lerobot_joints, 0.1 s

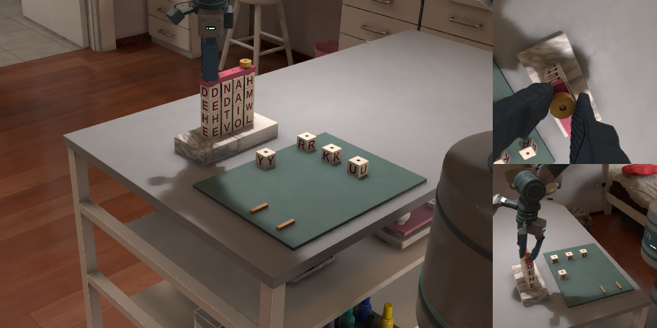R joints -10 55 71 -11 46 139, 733 84 182, 17 -10 -98, 83 -52 19, 25. Torso joints 220. Base. Camera -387 827 679, 70 -53 -47, -59 -81 2
{"j1.pos": -10.1, "j2.pos": 54.7, "j3.pos": 71.5, "j4.pos": -10.8, "j5.pos": 46.2, "j6.pos": 139.2, "grip.pos": 27, "t1.pos": 220.0, "forward.pos": 0.0, "left.pos": 0.0, "turn_left.pos": 0.0}

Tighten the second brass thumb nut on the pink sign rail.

{"j1.pos": -10.0, "j2.pos": 55.0, "j3.pos": 71.0, "j4.pos": -10.9, "j5.pos": 46.6, "j6.pos": 138.9, "grip.pos": 16, "t1.pos": 220.0, "forward.pos": -0.2, "left.pos": 0.1, "turn_left.pos": 0.0}
